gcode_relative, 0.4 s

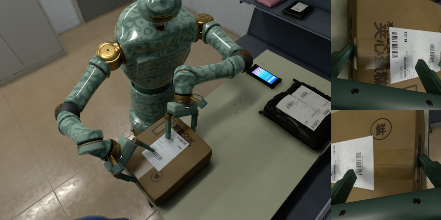R 672 -294 854, 28 55 -79, 45 -80 -40, 110. L 622 -113 856, 52 -33 -79, 4 -91 41, 110. Camera 981 -313 1569, -55 22 -81, 43 90 -4

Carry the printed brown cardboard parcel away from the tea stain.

T1 G91 G1 X0.5 Y-0.9 Z12.0
T2 G91 G1 X0.4 Y0.2 Z12.4
